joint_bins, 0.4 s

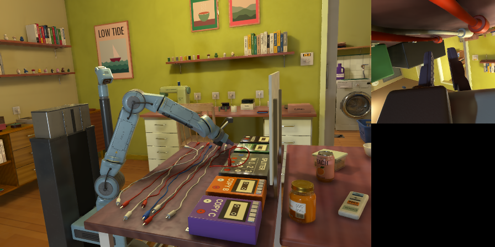R joints -17 17 6 104 63 31 82, 566 303 36, 45 68 -58, -83 55 0, 21. Torso joints 174. Base. Camera 853 -972 392, -37 91 -19, 93 36 -7

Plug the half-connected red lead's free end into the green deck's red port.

130 127 127 126 122 135 128 74 128 128 128 128
